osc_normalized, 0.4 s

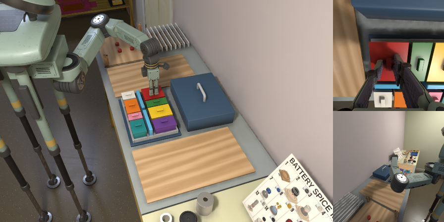R 593 63 85, 1 0 -100, 24 -97 0, 26. Base. Camera 609 -1097 1082, 3 71 -70, 100 -5 -1

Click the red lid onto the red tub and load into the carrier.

[0.005, -0.003, 0.048, 0.000, 0.000, -0.013, 0.46, 0.000, 0.000, 0.000]
